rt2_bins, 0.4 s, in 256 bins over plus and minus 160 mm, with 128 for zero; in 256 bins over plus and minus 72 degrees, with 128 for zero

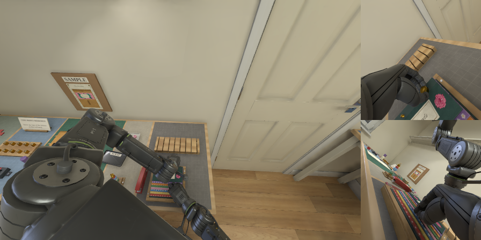R 271 205 39, 17 63 -76, 20 73 65, 0, tips 7 36 101, 17 36 103, 3 43 106, -11 40 102, -23 40 92. L 375 235 51, 0 0 -100, -94 -35 0, 11, tips 14 -27 103, 20 -51 104, 5 -51 104, -8 -34 54, -18 -33 48. Base. Head 33 46. Camera 120 44 739, 58 38 -72, 54 -84 0

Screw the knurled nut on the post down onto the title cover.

0 128 128 128 128 128 128 255 128 130 128 128 127 128 128 128 128 128 128 128 128 128 128 127 128 127 128 128 41 255 127 128 128 127 129 128 128 128 128 128 128 127 128 128 127 128 128 128 128 128
